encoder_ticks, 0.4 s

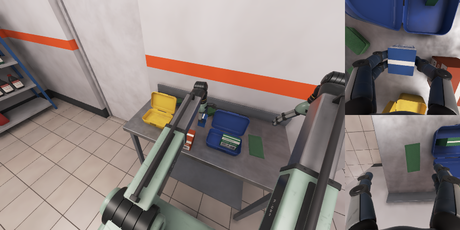R joints 13 110 254 0 -110 -103, 666 -313 252, 0 0 -100, 0 100 0, 126, tips 0 -75 146, 12 74 147, -12 74 147. L joints -1 100 179 10 -92 3, 672 117 124, 13 -17 -98, -99 -3 -13, 43, tips 0 30 145, 12 -30 146, -12 -30 146. Torso joints 654. Camera 35 35 729, 65 31 -69, 43 -90 0
2197,3303,254,2048,793,875,126,0,-75,146,12,74,147,-12,74,147,2036,3181,179,2158,1004,2086,43,0,30,145,12,-30,146,-12,-30,146,654

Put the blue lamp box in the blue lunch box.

2197,3303,254,2048,793,875,126,0,-75,146,12,74,147,-12,74,147,1940,3191,129,2145,1008,2175,28,0,3,135,12,-8,140,-12,-8,140,654
